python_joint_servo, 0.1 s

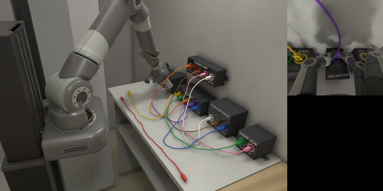R joints -36 42 13 102 -77 21 0, 572 465 51, 47 24 -85, -27 96 12, 9, tips 0 -11 172, 30 107 171, 0 21 179, -30 126 155. Torso joints 704. Camera 123 -699 648, 22 85 -47, 97 -25 0
arm.servo_j([-0.624, 0.731, 0.231, 1.775, -1.337, 0.366, -0.004])
arm.gripper.move(0.009)
arm.move_thumb(0.000, -0.011, 0.172)
arm.move_index(0.030, 0.107, 0.171)
arm.move_middle(0.000, 0.021, 0.179)
arm.move_ring(-0.030, 0.126, 0.155)
torso.move(0.704)

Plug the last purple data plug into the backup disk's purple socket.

arm.servo_j([-0.618, 0.739, 0.235, 1.758, -1.330, 0.372, -0.021])
arm.gripper.move(0.001)
arm.move_thumb(0.000, 0.015, 0.157)
arm.move_index(0.030, 0.112, 0.167)
arm.move_middle(0.000, -0.025, 0.152)
